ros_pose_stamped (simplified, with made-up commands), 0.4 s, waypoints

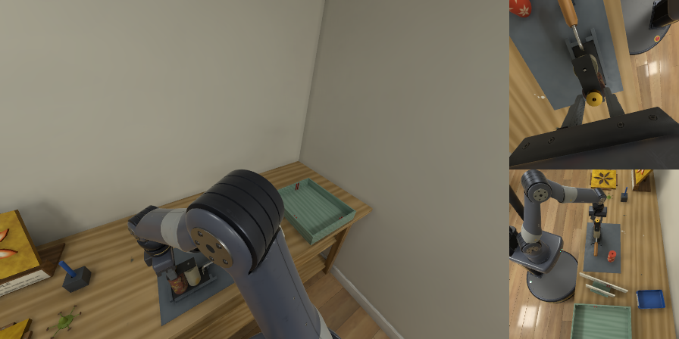R 367 327 958, 0 0 -100, -97 -26 0, 38. Base. Camera 27 134 1529, 81 -20 -55, -23 -97 0
pose: {position: {x: 0.3670, y: 0.3275, z: 0.9581}, orientation: {x: 0.793, y: -0.609, z: 0.000, w: 0.001}}
gripper: {position: 0.0383}
base: {forward: 0.0000, left: 0.0000, turn_left: 0.000}

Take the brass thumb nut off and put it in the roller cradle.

pose: {position: {x: 0.3671, y: 0.3270, z: 0.9577}, orientation: {x: 0.423, y: -0.906, z: 0.000, w: 0.001}}
base: {forward: 0.0001, left: 0.0000, turn_left: 0.000}
